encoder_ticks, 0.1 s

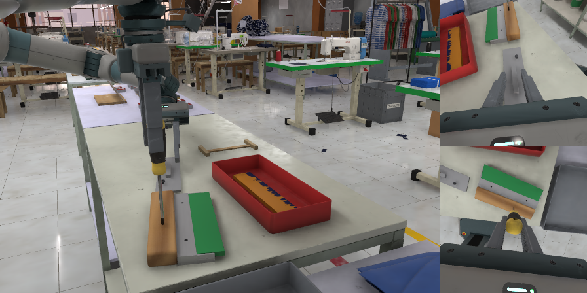R joints 109 63 -100 124 -80 91 -121, 482 -330 191, 1 -1 -100, 3 -100 1, 31. L joints 71 36 -86 97 -67 50 -57, 566 -9 44, -16 -75 -65, -98 21 0, 36. Torso joints 706. Base. Camera 384 -969 389, 31 90 -31, 94 -33 -2
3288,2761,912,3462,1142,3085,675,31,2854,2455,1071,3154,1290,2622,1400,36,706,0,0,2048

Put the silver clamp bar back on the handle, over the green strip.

3283,2763,911,3461,1142,3079,671,0,2837,2441,1064,3145,1274,2605,1399,36,706,0,0,2048
